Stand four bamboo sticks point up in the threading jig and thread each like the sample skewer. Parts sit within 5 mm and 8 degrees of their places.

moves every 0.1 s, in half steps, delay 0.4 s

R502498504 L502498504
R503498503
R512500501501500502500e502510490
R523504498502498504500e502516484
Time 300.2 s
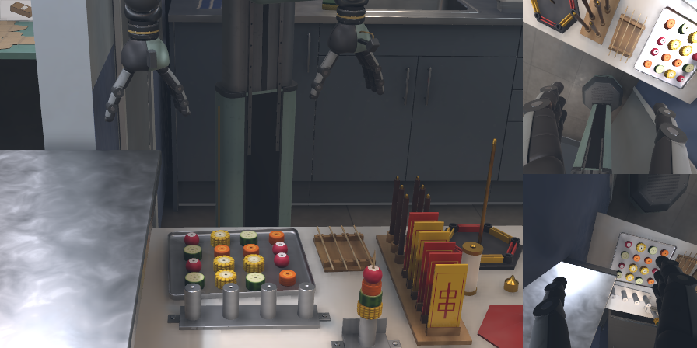C524 R444631625501600499591500541126t500425645i523574647m500574647r477574647e436501679 L546630664500600500409500459126t500576645i523426647m500426647r477426647e597527711

R540506495502498504500e501524478
R550504495504498505500e501530473
R555502495505498506500e501534473
R556498497504500505500e501536473
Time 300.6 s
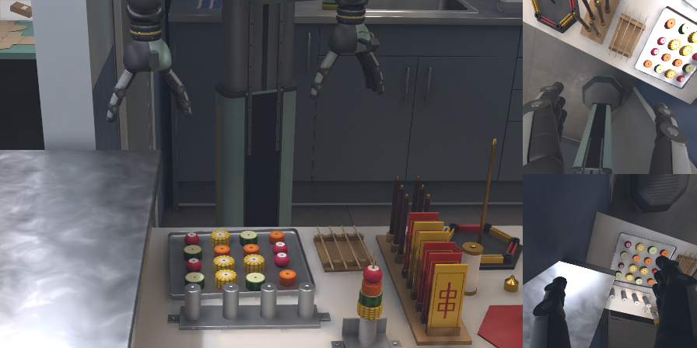C524 R448632624499600500591501542126t500425645i523574647m500574647r477574647e436502678 L547630664501600500409500459126t500576645i523426647m500426647r477426647e597526711

R550494499504502505500e500534476
R543492503e501530478
R530492504501502502500e502524484
R518492505e504514489
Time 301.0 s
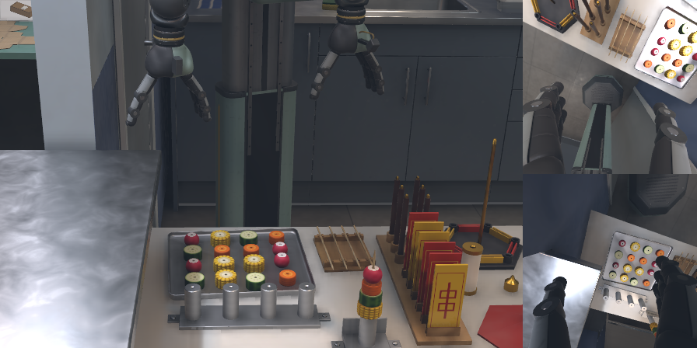C524 R458633623496600503590502543126t500425645i523574647m500574647r477574647e435508673 L547630664501600500409500459126t500576645i523426647m500426647r477426647e597527711

Re506508493
R503496503502500499500
hold
hold
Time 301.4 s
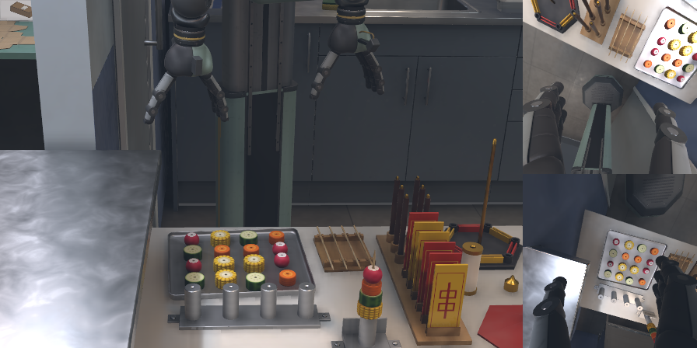C524 R465632623494600505591503541126t500425645i523574647m500574647r477574647e435513671 L547630664501600500409500459126t500576645i523426647m500426647r477426647e597526711

hold
hold
R501496506
hold
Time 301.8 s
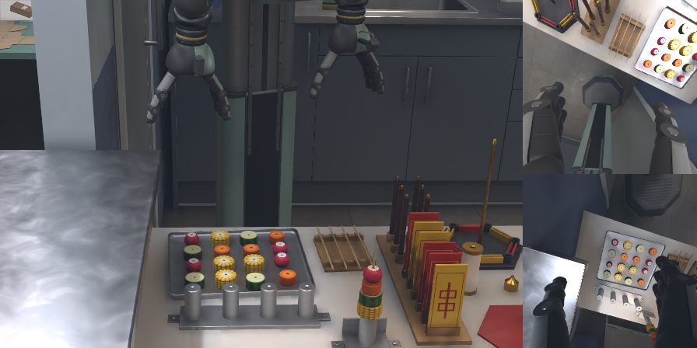C524 R465631623494600506591503541126t500425645i523574647m500574647r477574647e435513670 L547630664501600500409500459126t500576645i523426647m500426647r477426647e597526711

hold
hold
B500500503
B499502513
B497503527
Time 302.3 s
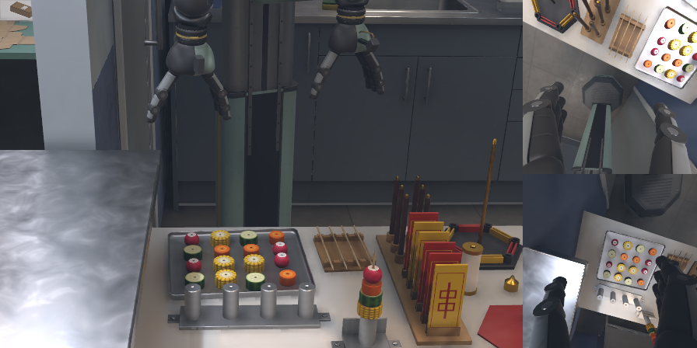C524 R465631623494600506591503541126t500425645i523574647m500574647r477574647e435513671 L547630664501600500409500459126t500576645i523426647m500426647r477426647e597526711

B495505542
B493506553
B492507562
R502496505498500501500 B492508569
B492508572
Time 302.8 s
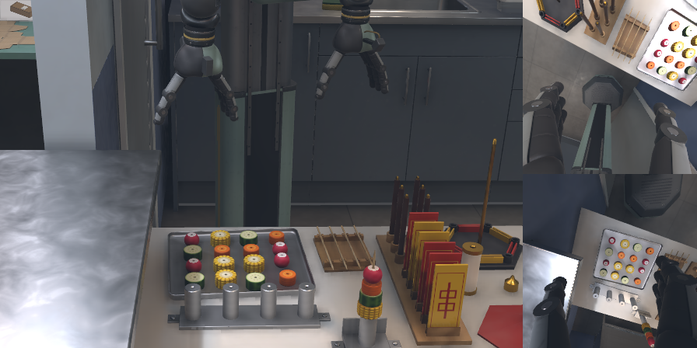C524 R474632621494600506589502546126t500425645i523574647m500574647r477574647e444513667 L553630667501600500411501454126t500576645i523426647m500426647r477426647e603526719

B492508571
B492507569
R497498503 B492507564
B493506556
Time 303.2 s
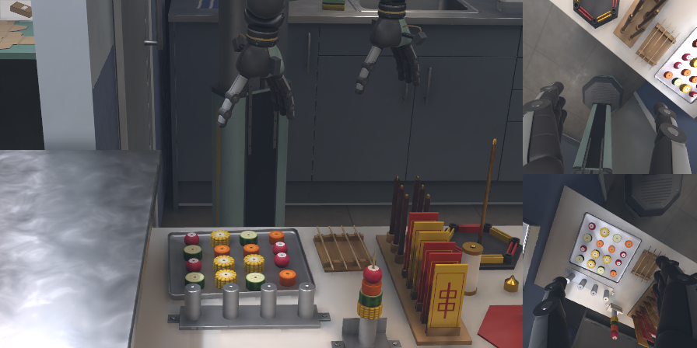C524 R512631623493600504576503565126t500425645i523574647m500574647r477574647e469512660 L579630684500600500424500435126t500576645i523426647m500426647r477426647e614526743

B495505545
B497503530
B498502516
hold
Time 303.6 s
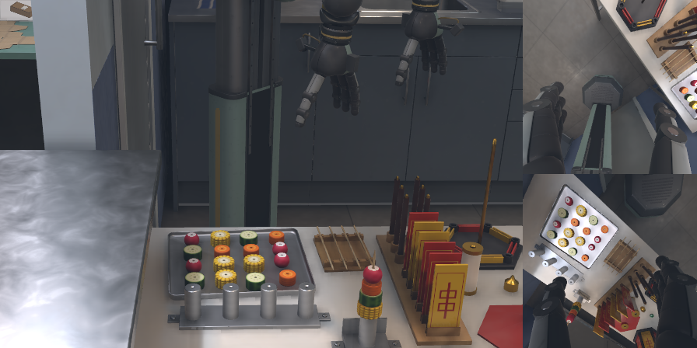C524 R540631629492600502564503577126t500425645i523574647m500574647r477574647e495513659 L596630702500600500436500423126t500576645i523426647m500426647r477426647e620526768

hold
hold
hold
hold
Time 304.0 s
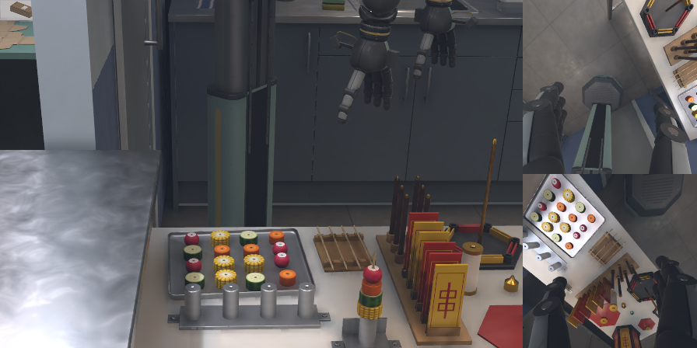C524 R553631634492600502557503582126t500425645i523574647m500574647r477574647e502513659 L602630711500600500443500418126t500576645i523426647m500426647r477426647e621526776

R501498506 L501500506
R499508503e506514499 L499510503e498514496
R498526501e506530499 L498526501e498530495
R498540501e506542499 L498538501e498542496
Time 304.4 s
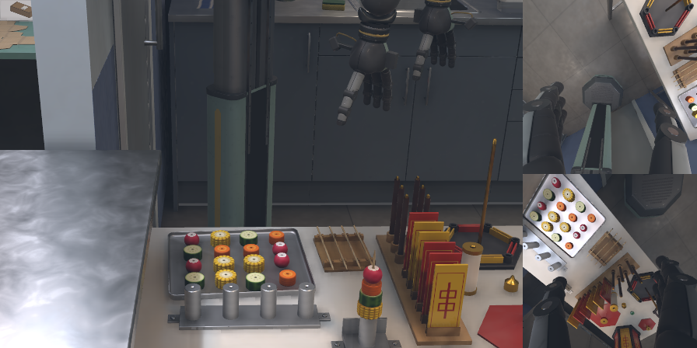C524 R552631634492600502557503582126t500425645i523574647m500574647r477574647e502512659 L602630710501600500442501418126t500576645i523426647m500426647r477426647e621526776

R499542503e506546499 L499542503e498546496
R500540504e504546500 L500542504e499546498
R500526504e504536500 L500528504e499534498
L500510504
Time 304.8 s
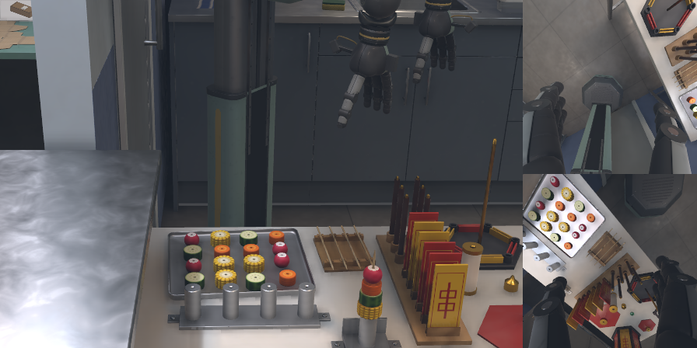C524 R552637634492600502557503582126t500425645i523574647m500574647r477574647e502518659 L602635710501600500442500418126t500576645i523426647m500426647r477426647e621532776

hold
hold
hold
R499500503 L499500503
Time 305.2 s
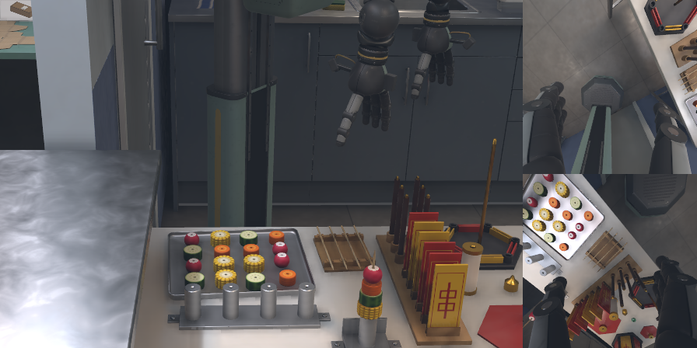C524 R552643634492600502557503582126t500425645i523574647m500574647r477574647e502524659 L602642710500600500442500418126t500576645i523426647m500426647r477426647e621538776

hold
Ri500505498r500505498
Ri500514493r500514493
Ri500523487r500523487
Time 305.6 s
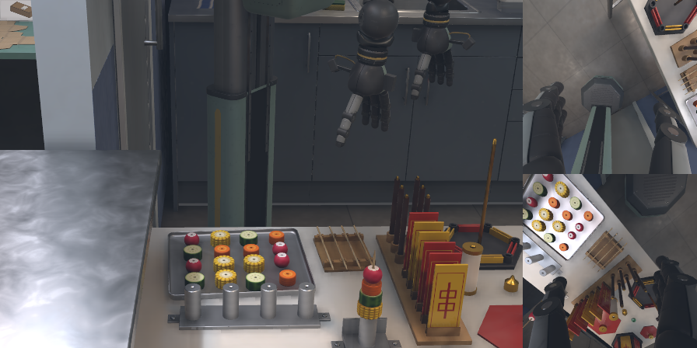C524 R552643634492600502557503582126t500425645i523574647m500574647r477574647e502524659 L602642710501600500442500418126t500576645i523426647m500426647r477426647e621538776

hold
Ri500513491r500513491
Ri500509493r500509493
hold
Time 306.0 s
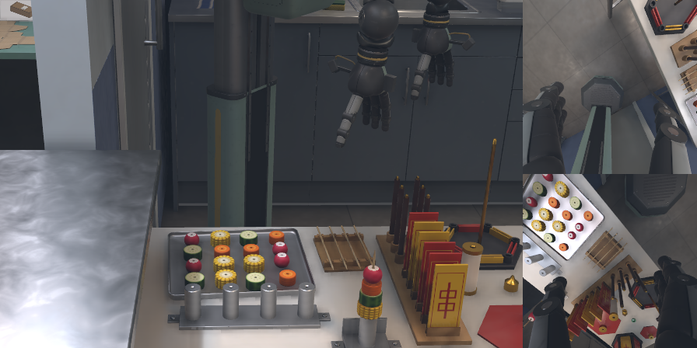C524 R552643634492600502557503582126t500425645i523587641m500574647r477587641e502524659 L602642710501600500442500418126t500576645i523426647m500426647r477426647e621538776

hold
Rt500502500m500499500
Rt500505500m500495500e499512494
Rt500508500m500492500
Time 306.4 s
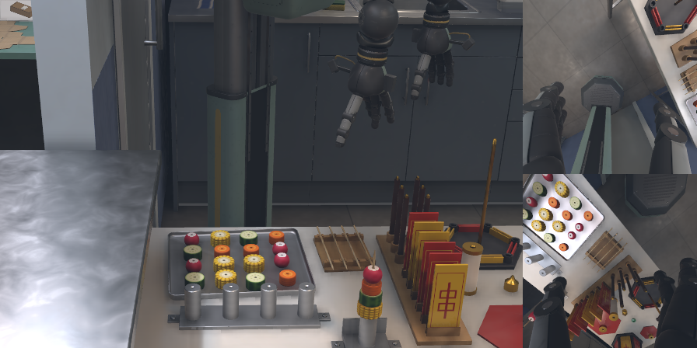C524 R552643634492600502557503582126t500424645i523602629m500574647r477602629e502524659 L602642710501600500442500418126t500576645i523426647m500426647r477426647e621538776

Rt500510500m500490500
Rt500510500m500490500
Rt500509500m500490500
Rt500507499m500489499
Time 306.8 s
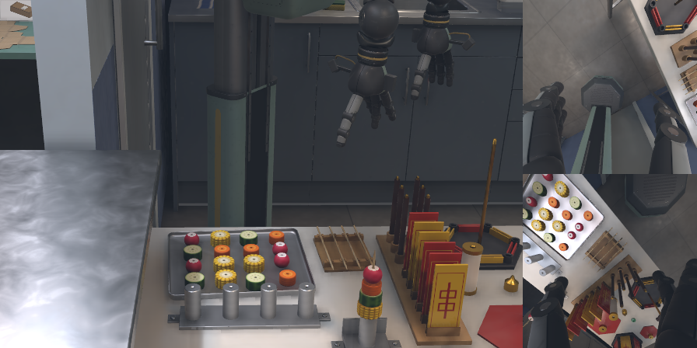C524 R552643634492600502558503582118t500431645i523603629m500567647r477603629e501526658 L602642710501600500442500418126t500576645i523426647m500426647r477426647e621539776

R501498502t500506499m500489499
R500498500499504498500t500506500m500489500
R502498495498508495500t500507500m500490500
R503496488495510489500t500508500m500489500
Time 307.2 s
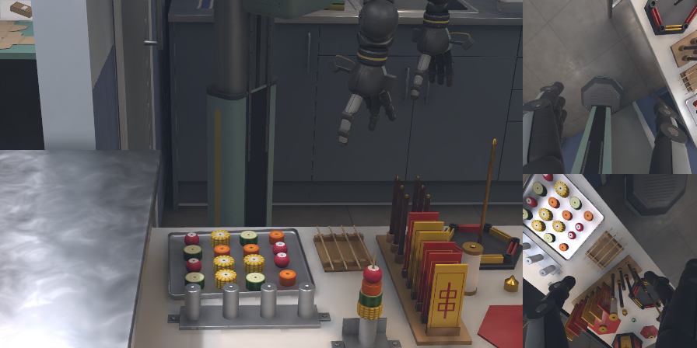C524 R552643634492600502557503582095t500441645i523603629m500554647r477603629e501526658 L602642710501600500442500418126t500576645i523426647m500426647r477426647e621538776

R503496481493514485500t500509500m500489500
R503494477493520484500t500509500m500488500
R505494472493524479500t500509500m500488500
R509494465491528475500t500509500m500488500e441532487
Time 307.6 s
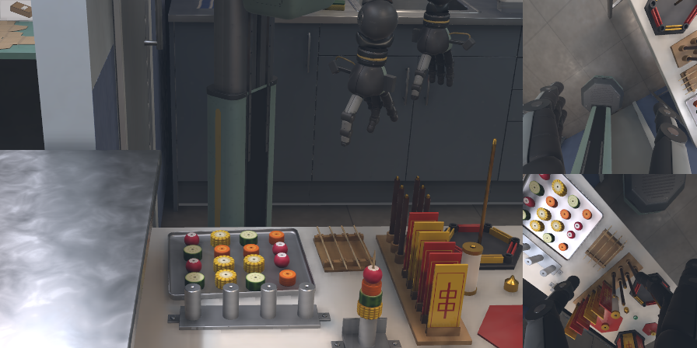C524 R553643632496600500561502579078t500447645i523603629m500543646r477603629e498526658 L602642710500600500442500418126t500576645i523426647m500426647r477426647e621538776

R508492464492532473500t500509500m500488500
R508490459491536469500t500509500m500488500
R509488457492538467500t500510500m500488500
R508486455493542464500t500511500m500495500
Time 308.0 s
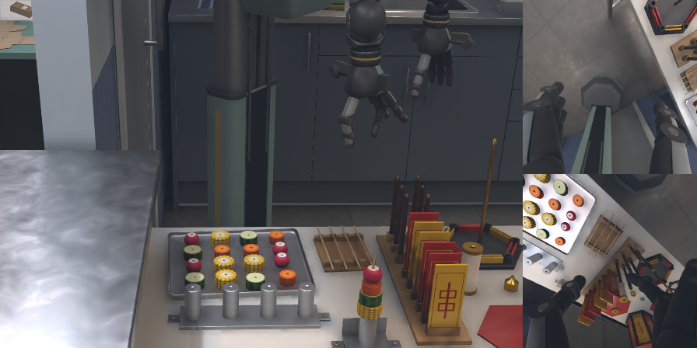C524 R555642624513599493576494565051t500458645i523603629m500527647r477603629e487531656 L602642710501600500442500418126t500576645i523426647m500426647r477426647e621539776

R506484456494546461500t500512500m500495500e424568497
R506484456495548460500t500513500
R504484455499550459500t500513499
R502482455501552458500t500504499m500498499
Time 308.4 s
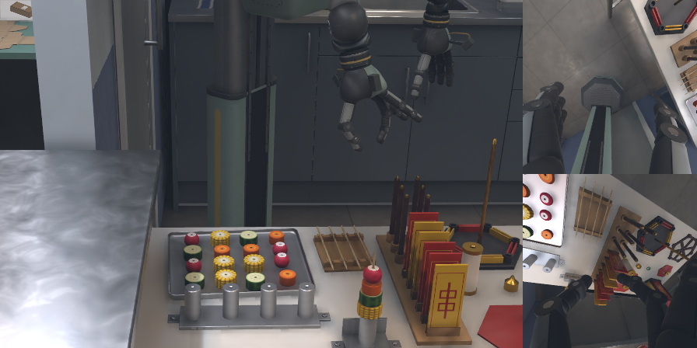C524 R557640614532593483587478543031t500467645i523603629m500516647r477603629e471540654 L602642710501600500442500418126t500576645i523426647m500426647r477426647e621539776

R498482457503554457500t500504498i500499501m500493497r500499501
R495482460505554456500t500502500i500499500m500499500r500499500
R493486466506552456500t500504500m500501501
R491490469507550457500i500501499r500501499
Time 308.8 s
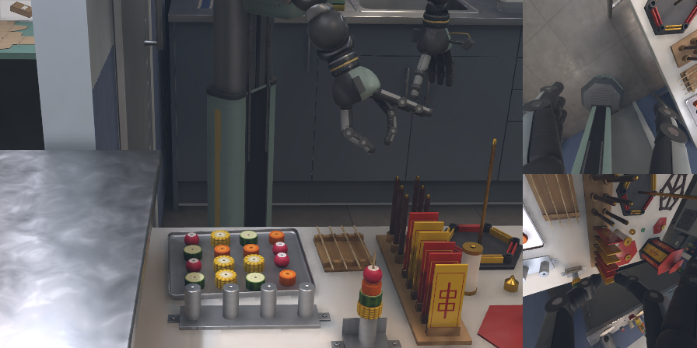C524 R558636602551578464585447504015t500480645i523603629m500513646r477603629e456557656 L602642710501600500442500418126t500576645i523426647m500426647r477426647e621539776

R488492473510550458500t500502500e478590525
R488494479511548460500t500503499i500503497m500494498r500503497e487586525
R489498485513546461500t500501500i500503497m500501500r500503497e496584526
R491500489513542466500t500501500i500502498m500498499r500502498e503576525
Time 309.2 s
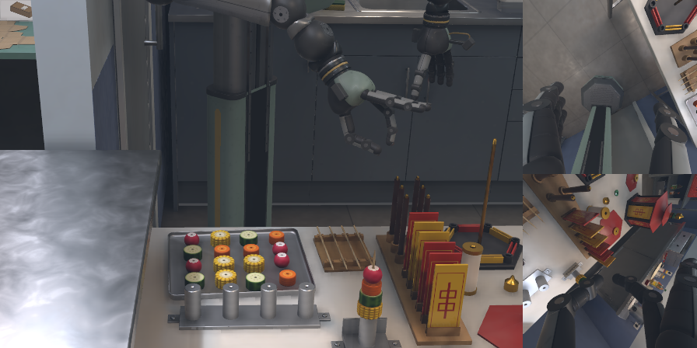C524 R557634594556565449562426474012t500483645i523599632m500512646r477599632e447578660 L602642710501600500442500418126t500576645i523426647m500426647r477426647e622539776

R491502491514538467500t500501501m500503501e509572525
R491504495513534470500e511566524
R493506499512530473500e512560523
R494506501510526478500
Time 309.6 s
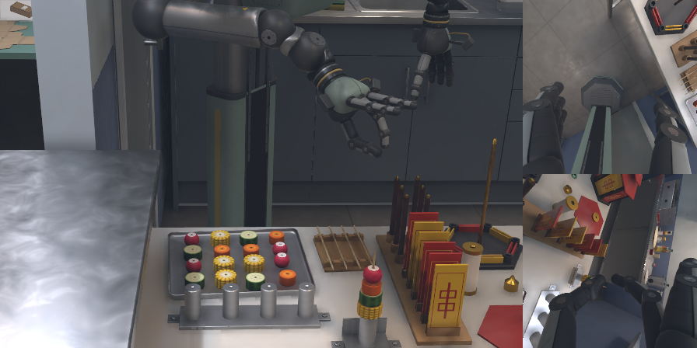C524 R554634589553555435526417451009t500484644i523599632m500511646r477599632e445597666 L602642710501600500442500418126t500576645i523426647m500426647r477426647e621539776

R495504502509522481500m500501500e516542517
R497502503509518485500
R497502503506512489500
R499500503502506495500
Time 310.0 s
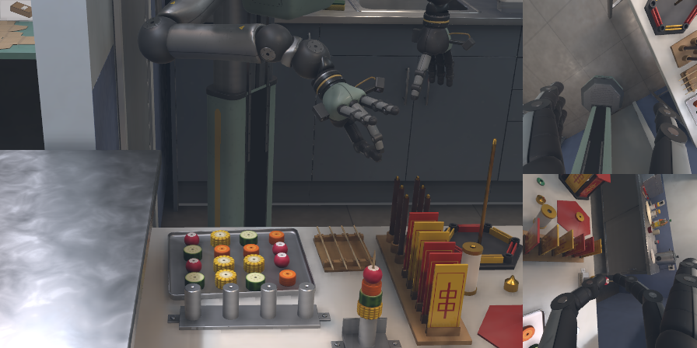C524 R553636587548551429496420440010t500485645i523599632m500512646r477599632e447609671 L602642710501600500442500418126t500576645i523426647m500426647r477426647e621539776

R498500505501504497500
hold
hold
hold
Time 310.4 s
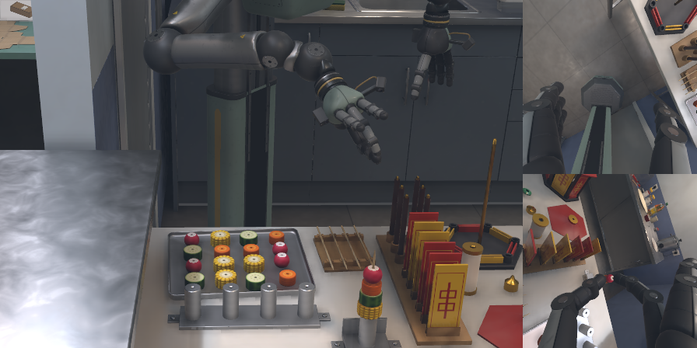C524 R552637587545551427483424437010t500485645i523599632m500513646r477599632e449615674 L602642710501600500442500418126t500576645i523426647m500426647r477426647e621539776

R498496501
R495496498501504497500e508512503
R489496496501514493500e512526512
R483498492503522488500e517536519
R474502492506528484500e520542524
R466508493509538481500e525554532
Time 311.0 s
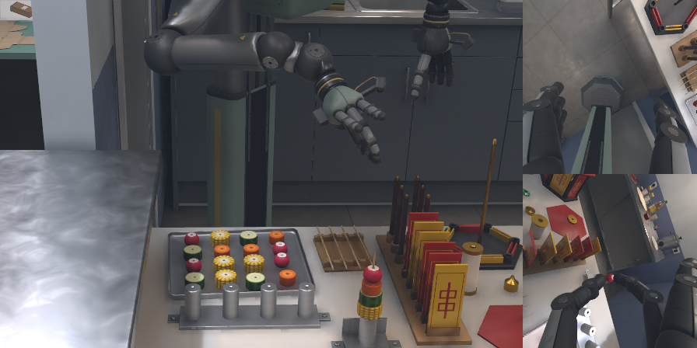C524 R552637587545550426481425437010t500485645i523599632m500513646r477599632e449616674 L602642710501600500442500418126t500576645i523426647m500426647r477426647e621539776

R459514496514544476500e535560539
R451526504519548474500e542564545
R446540517524552476500e546564549
R449554532529554476500e552560553
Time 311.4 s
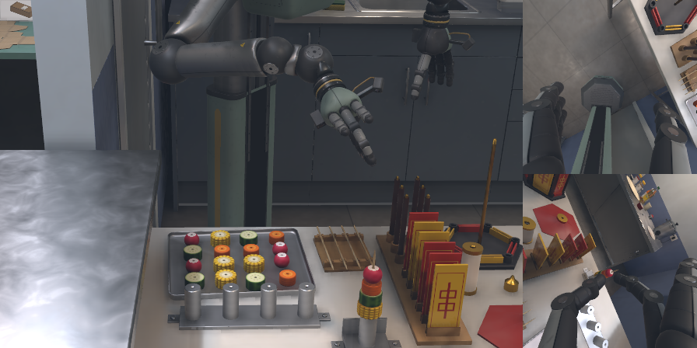C524 R547637585536549421463430439010t500485645i523599632m500513646r477599632e453625680 L602642710501600500442500418126t500576645i523426647m500426647r477426647e621539776

R452566545535554476500e558556557
R462572561540552476500e560550556
R472576574542548477500
R483576584545542478500
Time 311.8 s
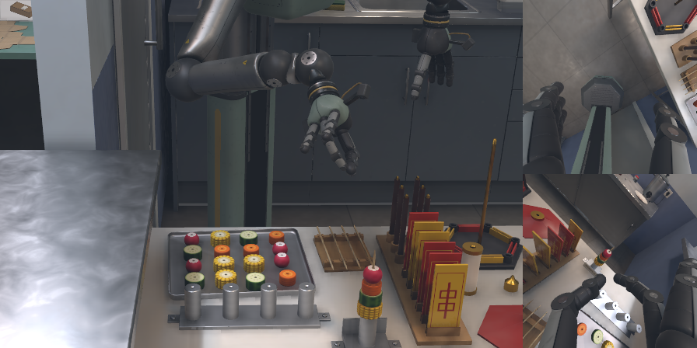C524 R535647588513560421427452451010t500485645i523599632m500513646r477599632e463640692 L602642710501600500442500418126t500576645i523426647m500426647r477426647e621539776

R495566586544536480500
R505556585540530482500
R510544577534524487500
R509536564528518490500
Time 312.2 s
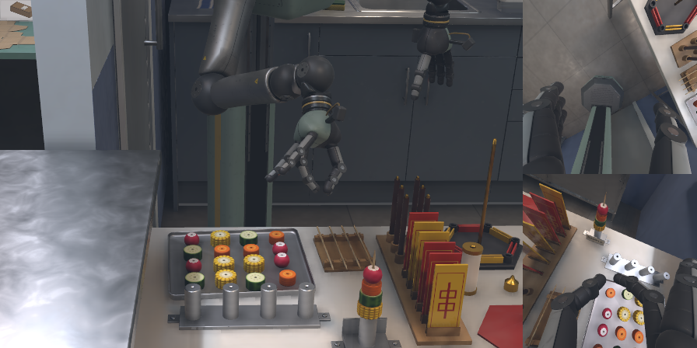C524 R528665603502581441406481471010t500485645i523599632m500513646r477599632e477650706 L602642710501600500442500418126t500576645i523426647m500426647r477426647e621539776

R507522545521512493500
R505510526511506495500e512500503
R503502512
hold
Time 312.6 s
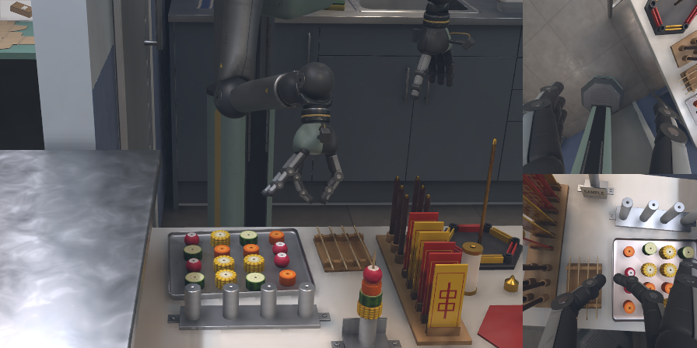C524 R530676620503593464401498486010t500485645i523599632m500513646r477599632e487654715 L602642710501600500442500418126t500576645i523426647m500426647r477426647e621539776

R499498503500500500500
R499498503
hold
hold
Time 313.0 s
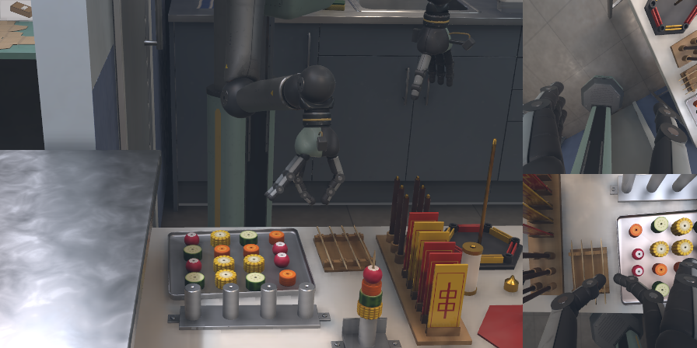C524 R531677624504595469401501489010t500485645i523599632m500513646r477599632e488654716 L602642710501600500442500418126t500576645i523426647m500426647r477426647e621539776

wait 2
R501498502501500502500
R504500498503500503500
R511510491509500505500
R519520485517502508500
R525534478524502514500
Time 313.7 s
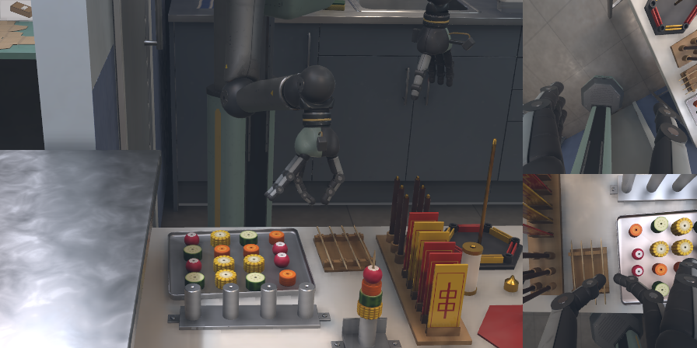C524 R531677623503595469401500489010t500485645i523599632m500513646r477599632e488654716 L602642710501600500442500418126t500576645i523426647m500426647r477426647e621539776

R524548476526502515500
R517558484524502514500
R510560493521502513500
R504552500515500509500
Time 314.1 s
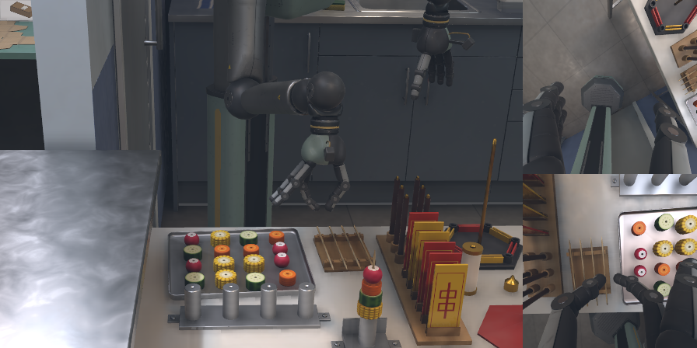C524 R536684619496598483401494489010t500485645i523599632m500513646r477599632e493652706 L602642710501600500442500418126t500576645i523426647m500426647r477426647e621539776

R501538502509500505500
R499520503503500503500
R500506500501500502500
hold
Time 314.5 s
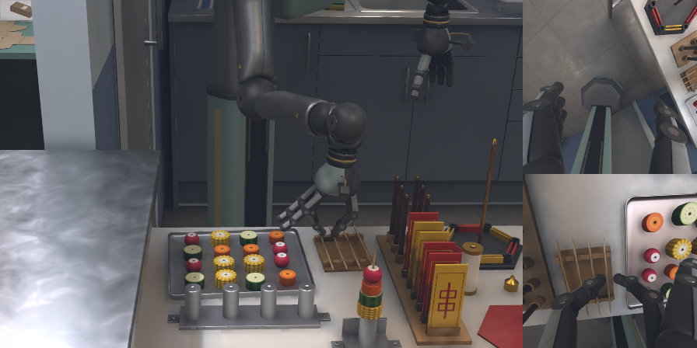C524 R537695618488599497401488489010t500485645i523599632m500513646r477599632e500648698 L602642710501600500442500418126t500576645i523426647m500426647r477426647e621539776

hold
hold
hold
hold
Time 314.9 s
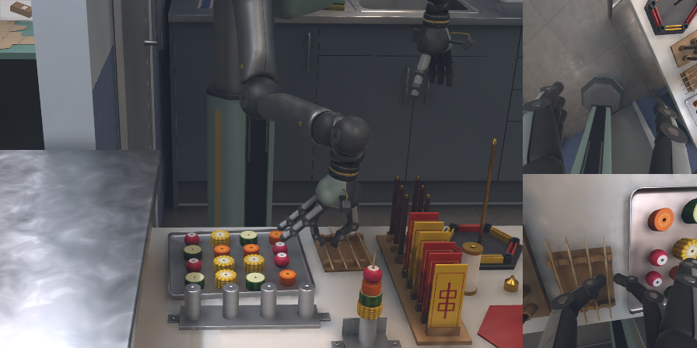C524 R537699618486599499402486489010t500485645i523599632m500513646r477599632e500648697 L602642710501600500442500418126t500576645i523426647m500426647r477426647e621539776

hold
R499508512
R498518521
R497524523
R498524521499502498500
R498520516
R498512510500500500500
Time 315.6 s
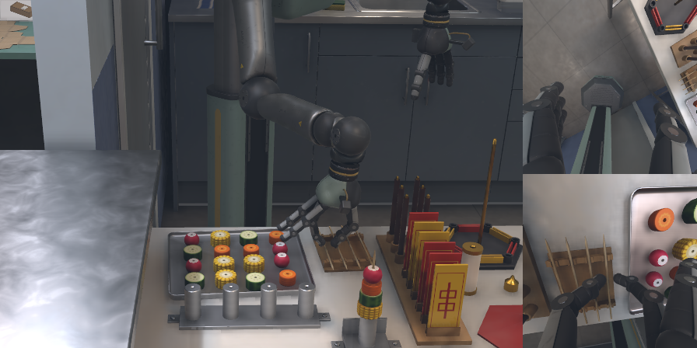C524 R537701619486599499402486489010t500485645i523599632m500513646r477599632e500648698 L602642710501600500442500418126t500576645i523426647m500426647r477426647e621539776

R498504505
hold
Rt500502500m500499500r500503497
Rt500505500m500495500
